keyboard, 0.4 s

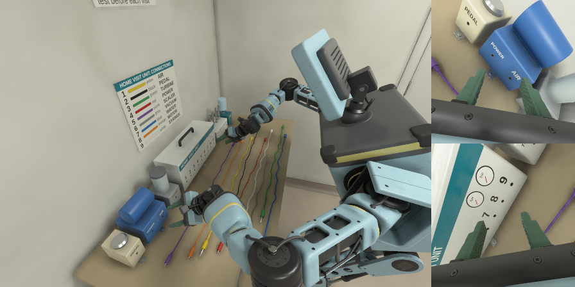R -11 627 953, -73 60 32, 68 59 43, 56. L -219 626 462, -85 51 9, -16 -43 89, 56. Base. Camera 729, -5 56 83, 100 9 0

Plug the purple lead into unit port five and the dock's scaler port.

R> d22 f8 w36 i2 e20 l17 L> a6 f5 s36 k5 q20 l13
